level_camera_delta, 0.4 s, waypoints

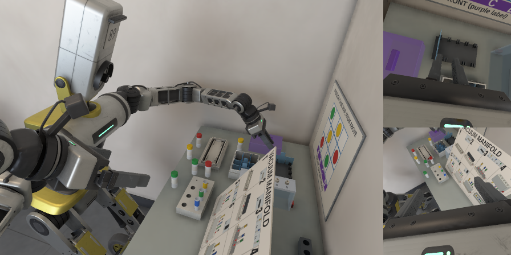R -120 292 347, 57 60 57, 74 -7 -66, 110. L 335 551 818, 62 76 -21, -32 0 -95, 22. Base. Camera 658, 2 51 86, 100 -3 0

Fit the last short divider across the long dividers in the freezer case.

R500500500 L537495516502500507500 B500500500
